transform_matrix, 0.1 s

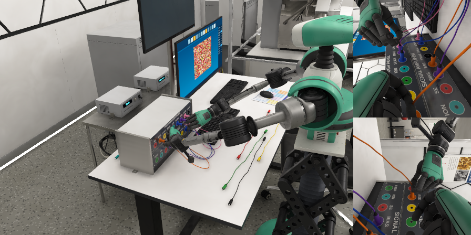R 598 20 151, 81 20 -55, -4 96 28, 8, tips 18 30 106, 18 64 108, 6 44 74, -10 40 66, -21 39 60. L 653 178 150, 84 -11 -54, 6 99 -11, 0, tips 19 -44 104, 19 -54 105, 6 -45 63, -10 -43 56, -22 -42 51. Base. Camera -35 1357 1031, 41 -78 -48, -90 -43 -6
right matrix: -0.588 -0.041 0.808 0.598 0.205 0.959 0.198 0.020 -0.783 0.282 -0.555 0.151; gripper: 0.008; thumb: 0.018 0.030 0.106; index: 0.018 0.064 0.108; middle: 0.006 0.044 0.074; ring: -0.010 0.040 0.066; little: -0.021 0.039 0.060
left matrix: -0.544 0.062 0.837 0.653 -0.057 0.992 -0.111 0.178 -0.837 -0.108 -0.536 0.150; gripper: 0.000; thumb: 0.019 -0.044 0.104; index: 0.019 -0.054 0.105; middle: 0.006 -0.045 0.063; ring: -0.010 -0.043 0.056; little: -0.022 -0.042 0.051
base: 0.000 0.000 0.000

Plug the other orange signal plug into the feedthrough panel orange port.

right matrix: -0.587 -0.041 0.808 0.598 0.206 0.958 0.198 0.021 -0.783 0.282 -0.554 0.151; index: 0.018 0.063 0.108
left matrix: -0.543 0.051 0.838 0.669 -0.062 0.993 -0.101 0.175 -0.838 -0.107 -0.536 0.149; thumb: 0.023 -0.069 0.084; index: 0.025 -0.026 0.084; little: -0.021 -0.041 0.052
